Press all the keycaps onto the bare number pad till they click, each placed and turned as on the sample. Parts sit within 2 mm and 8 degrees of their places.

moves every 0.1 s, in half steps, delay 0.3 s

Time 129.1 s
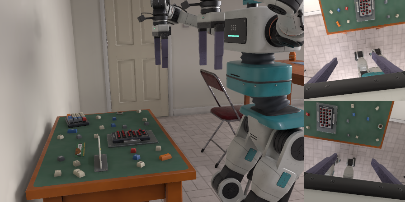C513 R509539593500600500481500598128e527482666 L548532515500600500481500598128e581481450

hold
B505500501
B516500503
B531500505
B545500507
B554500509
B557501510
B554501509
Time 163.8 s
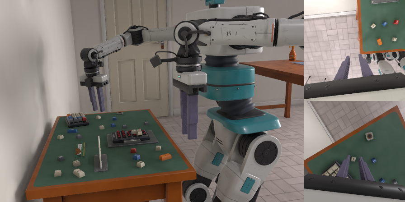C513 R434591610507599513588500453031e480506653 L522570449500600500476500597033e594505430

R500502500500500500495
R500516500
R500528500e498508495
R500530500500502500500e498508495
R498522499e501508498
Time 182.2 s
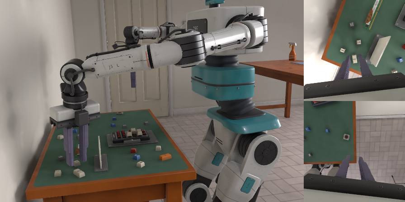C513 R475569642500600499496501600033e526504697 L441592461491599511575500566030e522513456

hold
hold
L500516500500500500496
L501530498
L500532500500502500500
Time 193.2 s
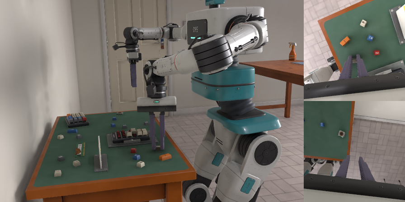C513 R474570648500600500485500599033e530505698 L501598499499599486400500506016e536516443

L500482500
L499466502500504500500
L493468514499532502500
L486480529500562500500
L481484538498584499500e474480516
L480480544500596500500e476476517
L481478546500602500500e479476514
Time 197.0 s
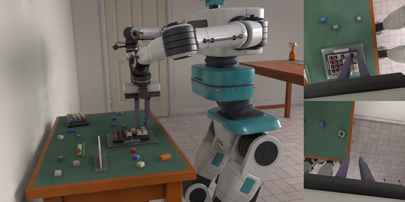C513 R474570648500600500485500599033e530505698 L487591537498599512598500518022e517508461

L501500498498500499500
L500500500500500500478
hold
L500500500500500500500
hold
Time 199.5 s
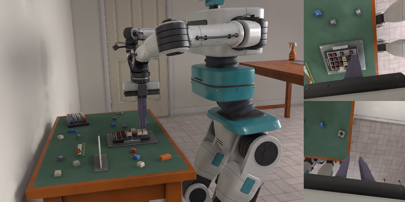C513 R474570649500600500485500599033e530506698 L488590535500600499598500518000e513505466

L544496390508570497500e599494413
L548506390508570497500
L548516390507570495500
L544518395505570494500
L538518412503560495500
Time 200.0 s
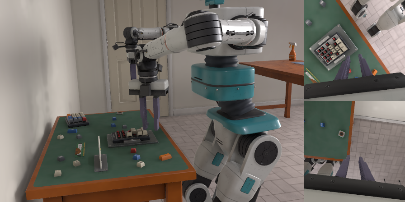C513 R474570648500600500485500599033e530505698 L497585511502600506593500463031e533502444

L529518434503548495500
L516516459500532496500
L507514481499518497500
L501508494500508500500
hold
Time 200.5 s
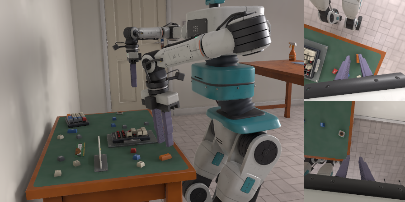C513 R474570648500600500485500599033e530504698 L508590486511599509558501418031e555504433

L500500500
hold
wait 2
L500514500500500500495
L500528500
L502530501
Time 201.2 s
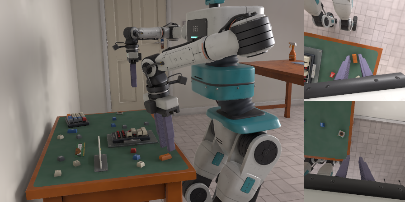C513 R474570648500600500485500599033e530504698 L508592483512599508551500414031e556505432

L502522501
L500514500
L500508500
hold
hold
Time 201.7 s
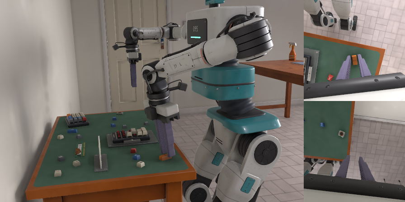C513 R474570648500600500485500599033e530504698 L509597483513599508551500414026e555507433

L498500499500498500488
hold
L500500500
hold
hold
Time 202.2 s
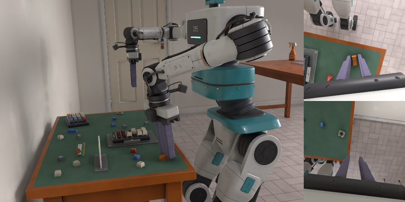C513 R474570648500600500485500599033e530504698 L509598483513599508552500414026e555508433

hold
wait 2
L500482500e501486498
L498466504500496500500
L488470523500470500500
L479482546500440500500
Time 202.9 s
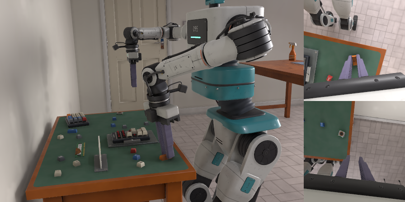C513 R474570648500600500485500599033e530504698 L509598483513599508552500414016e555508433

L471488562500420500500
L468486569500408500500
L466484572500404500500e458494517
L465484570500402500500e453490521
L463484569500402500500e447494525
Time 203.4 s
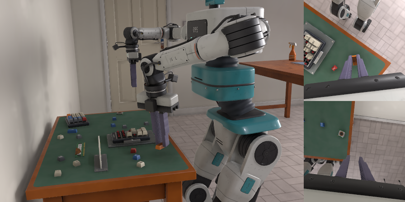C513 R474570648500600500485500599033e530505698 L505592492508599512580500440016e551506434

L465484570502402501500e447498529
L465486570502402501500e442500536
L466488568502400501500e437500545
L465494565500400500500e431502553
L464496567500402500500e428502563
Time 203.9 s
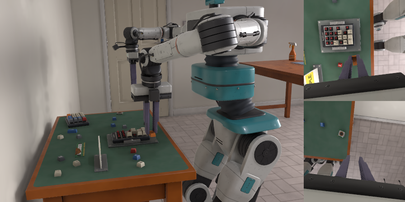C513 R474570648500600500485500599033e530505698 L495588511496599513596500527016e538504441

L466498568502402501500
L470500563502404501500
L477504551502418501500
L482508536502436501500
L490510520502458501500
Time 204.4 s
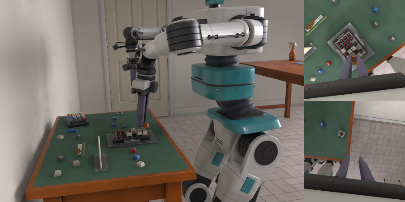C513 R474570648500600500485500599033e530505698 L485586532486599503527501596016e520505457

L496508509500476500500e490498515
L498504504500490500500e495498511
hold
hold
L501502498
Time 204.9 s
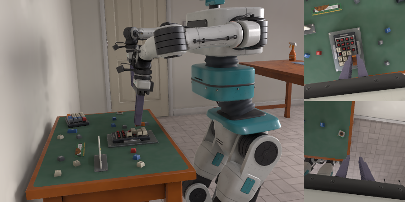C513 R474570648500600500485500599033e530505698 L482588539486599497483500599016e512508469

hold
L500504500
L500508500
L500510500
L500508500
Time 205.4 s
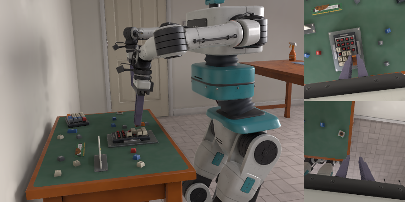C513 R474570648500600500485500599033e530504698 L482588539486599497483500599016e512508469

L500506500
L500504500500500500506
hold
hold
hold
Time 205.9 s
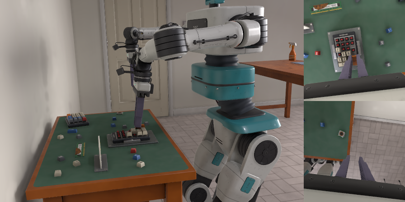C513 R474570648500600500485500599033e530504698 L482590539486599497483500599016e512509469

hold
hold
L501498498501500498500
L509494500504500484500
L516490504505500471500
L513492504504500479500
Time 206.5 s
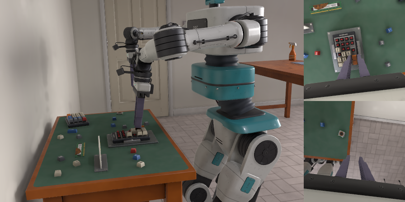C513 R474570648500600500485500599033e530504698 L482590539486599497483500599022e512509469

hold
hold
L500500500500500500478
hold
hold
hold
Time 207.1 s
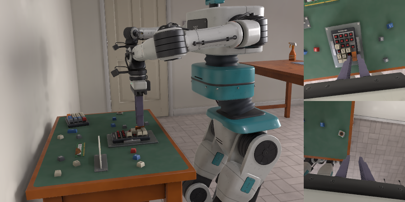C513 R474570648500600500485500599033e530504698 L485589539500600500483500599022e511510470

hold
hold
hold
L500504500
L500510500
L500516500
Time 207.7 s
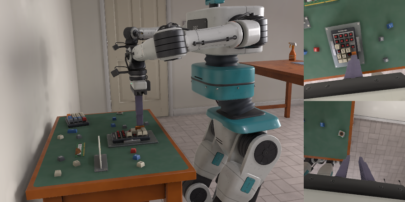C513 R474570648500600500485500599033e530504698 L485589539500600500483500599000e511510470

L500518500
L500518500
L500524500
L500524500
L500526500
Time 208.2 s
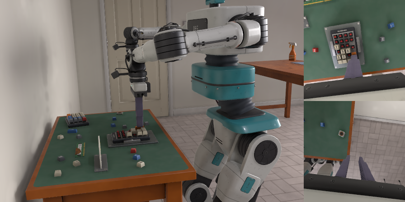C513 R474570648500600500485500599033e530504698 L484590539499600500483500599000e511511470

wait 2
L500506500
L501486494500498500531
L502476465500496500500e515478470
L503476432501494503500
L505486402500492504500
L505492384498490504500
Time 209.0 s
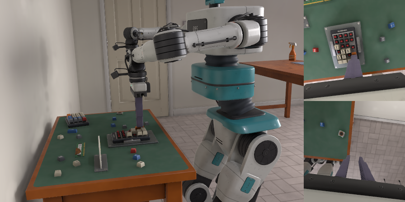C513 R474570648500600500485500599033e530504698 L484590539500600500483500598000e512511470

L506496377498490504500
L506496377498490504500e582490425
L508496377499490502500e584486435
L506498376497490501500e584490444
L506500377496488503500e578496456
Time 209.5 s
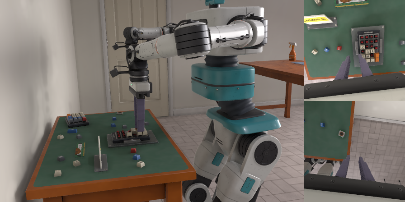C513 R474570648500600500485500599033e530505698 L485586512496600499475500597031e527507450

L504500377496488504500e580498462
L506502376498490504500e575502471
L506506376498490504500e571498475
L506510376496490503500
L506510377496490503500
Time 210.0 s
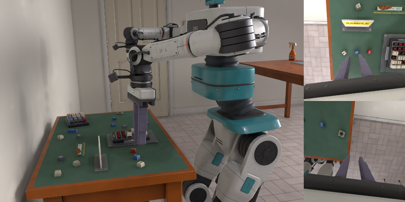C513 R474570648500600500485500599033e530505698 L486585479493600498465500594031e550505435

L506510377498490504500
L506510376497488505500
L506510376496488504500
L506510382496490504500
L503512401496492503500
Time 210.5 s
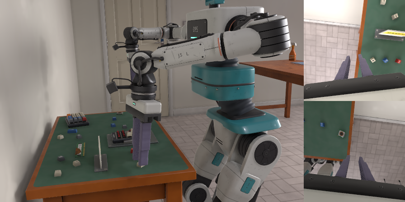C513 R474570648500600500485500599033e530505698 L488588445491599496457499590031e566506430

L502512425496494503500e498496499
L502512456497496501500
L501510480497496501500
L501508494
hold
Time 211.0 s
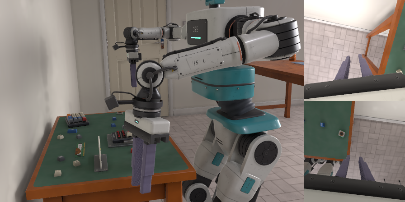C513 R474570648500600500485500599033e530505698 L489590417488599494450500586031e570507429

hold
hold
B500500496
B502500485
B505500469
R501502503 L496500503 B508500453
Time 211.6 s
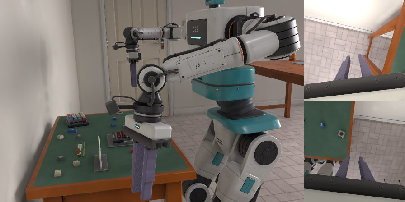C513 R474570648500600500485500599033e530505698 L489592413488599492448500585031e569507429

L495500502 B511499442
L496500503 B512499435
R499500502 B512499432
B511500434
B510500441
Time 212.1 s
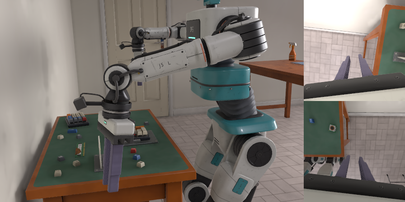C513 R481570659500600500496500600033e545505703 L470592423487599494457500590031e548507431

B508499452
L501500498 B506499465
B503500481
R499500497 L502500496
L503500495
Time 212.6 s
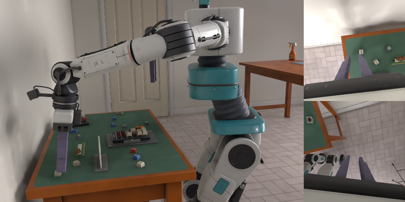C513 R501570680500600500521500598033e572505706 L430592455486599497482501598031e511507442

R498500499 L501500498
hold
R500500500
hold
hold
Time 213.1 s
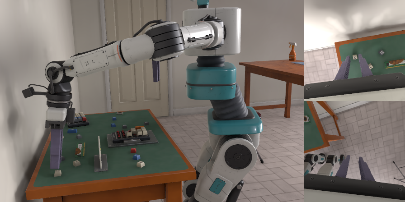C513 R504570682500600500525500597033e575505706 L426592459486599497485500599031e507507443

hold
L494514499500496500495
L487526498500494500500
L492528498
L496522500500498500500
L500514500
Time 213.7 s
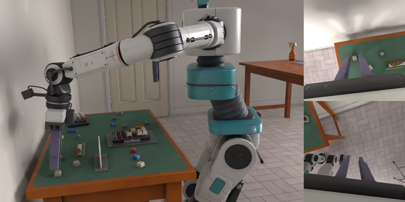C513 R504570682500600500525500597033e575505706 L425594459486599497483500599029e506507444

L500508500
hold
hold
L500498500500500500488
hold
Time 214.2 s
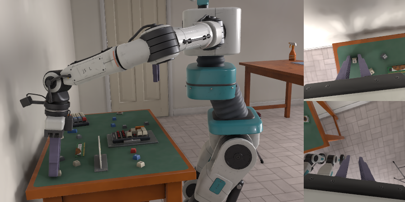C513 R504570682500600500525500597033e575505706 L424599459486599497482500598026e504509445

L500500500
hold
hold
hold
hold
hold
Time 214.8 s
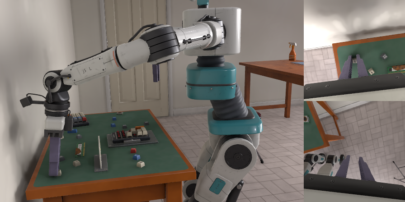C513 R504570682500600500525500597033e575505706 L424598459486599497482500598016e504509445

L500482500
L503464504500506500500
L517456524500530500500
L531456549500560500500
L540452567500580500500
L547446575501592498500
L552442580501598498500
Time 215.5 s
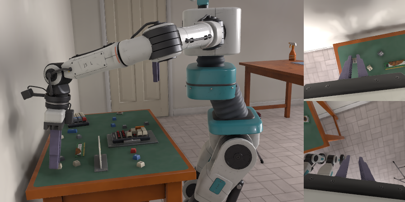C513 R504570682500600500525500597033e575505706 L426592462486599498491500600016e506507444

L552444580501598498500e511486492
L552446580501596498500e502486501
L555452581501596498500e494488504
L558474585501598498500e487494509
L562496587501598498500e475496514
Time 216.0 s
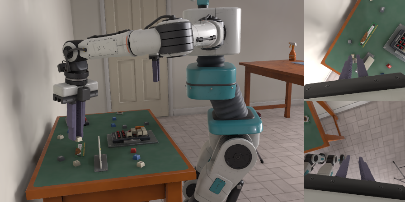C513 R504570682500600500525500597033e575504706 L439578481489599509569501572016e512504440

L560516586501598498500
L559530583501598498500
L559538583501596498500
L559538583501596498500
L560536581500596500500e441506542
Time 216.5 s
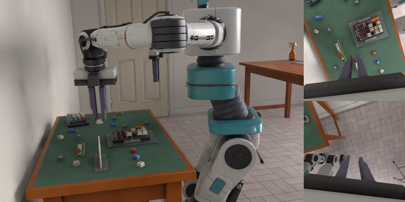C513 R504570682500600500525500597033e575505706 L455573504501599514599500488016e508503442

L555536577502594501500e441508551
L545532563503580499500e449512548
L535528547501562498500e458512544
L520522528500542500500e473504527
L507514513502524501500e488504514
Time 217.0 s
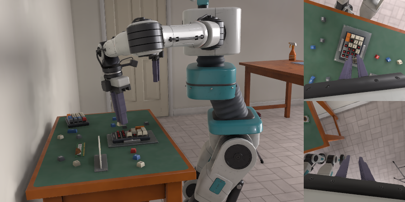C513 R504570682500600500525500597033e575505706 L470582524511599507558499419016e493505453

L503506504
hold
hold
L500500500500500500500
hold
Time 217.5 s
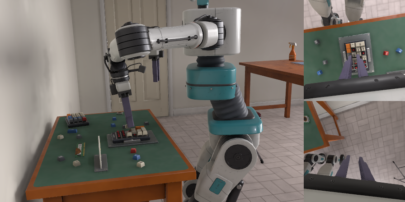C513 R504570682500600500525500597033e575505706 L476588533514599502517500402016e486507460

L500504500
L500508500
L500510500
L500508500
hold
L500502500500500500506
